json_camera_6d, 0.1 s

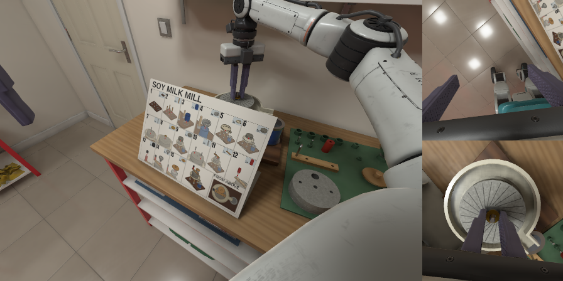R 96 -170 615, 0 73 68, 97 -17 18, 23. L -300 -11 186, 0 73 68, 87 -34 37, 128. Base. Head -30 43. Camera 492, 0 -73 -68
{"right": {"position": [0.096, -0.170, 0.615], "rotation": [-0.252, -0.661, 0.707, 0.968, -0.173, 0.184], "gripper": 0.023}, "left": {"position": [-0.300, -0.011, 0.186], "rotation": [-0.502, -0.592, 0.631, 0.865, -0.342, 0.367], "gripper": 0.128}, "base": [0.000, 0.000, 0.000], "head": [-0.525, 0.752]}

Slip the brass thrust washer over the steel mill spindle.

{"right": {"position": [0.096, -0.166, 0.619], "rotation": [-0.253, -0.661, 0.707, 0.968, -0.173, 0.184], "gripper": 0.000}, "left": {"position": [-0.300, -0.011, 0.186], "rotation": [-0.502, -0.592, 0.631, 0.865, -0.342, 0.367], "gripper": 0.128}, "base": [0.000, 0.000, 0.000], "head": [-0.525, 0.752]}
